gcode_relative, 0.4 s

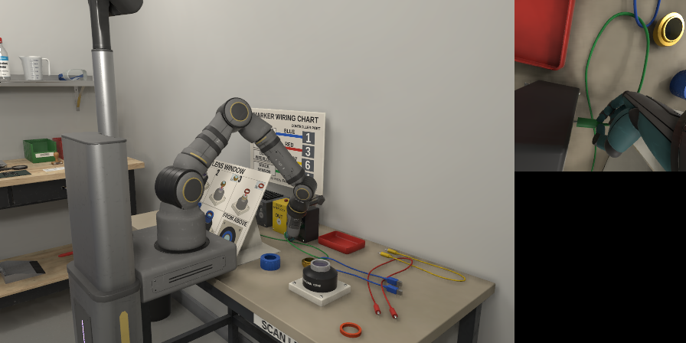R 474 3 40, 41 79 -47, -43 -29 -86, 0, tips 10 33 89, 16 44 91, 6 38 53. Base. Camera -471 -930 531, 64 74 -21, 76 -65 0

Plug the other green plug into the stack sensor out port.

G91 G1 X7.0 Y0.4 Z0.3
